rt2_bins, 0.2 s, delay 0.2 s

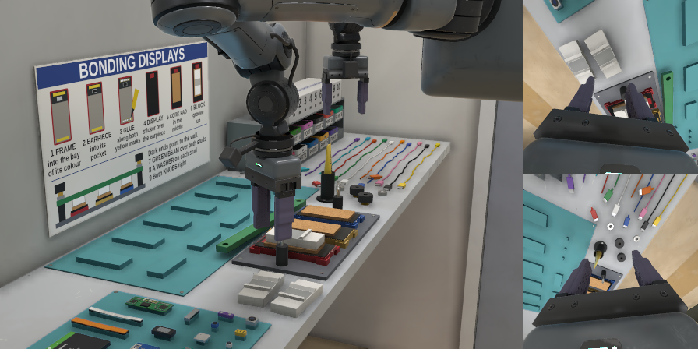R 352 -320 199, 0 0 -100, -81 -59 0, 74. L 293 224 95, 0 0 -100, 83 -56 0, 56. Base. Camera -133 1186 476, 40 -87 -27, -91 -42 0

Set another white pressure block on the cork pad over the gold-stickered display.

0 128 128 128 128 128 128 56 110 138 113 129 128 160 102 128 128 128
